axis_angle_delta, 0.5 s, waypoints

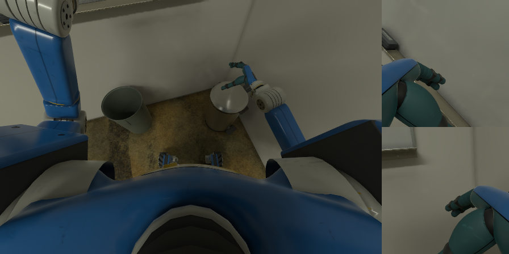R 540 -175 606, 45 68 -59, 89 -36 26, 96, tips 15 -12 123, 21 106 124, 4 106 125. L 583 237 914, 86 -46 -20, -45 -89 10, 96, tips 15 12 123, 21 -106 124, 4 -106 125. Base. Head -1 68. Camera 109 -1 1056, 38 0 -93, -1 -100 0

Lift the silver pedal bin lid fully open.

right position: -8.0 -9.2 -12.0; rotation: -0.90 -0.44 0.03 33.3; middle: 0.0 0.0 0.0
left position: 0.0 0.0 0.0; rotation: -0.17 -0.82 0.54 0.1
base: 0.0 0.0 0.0
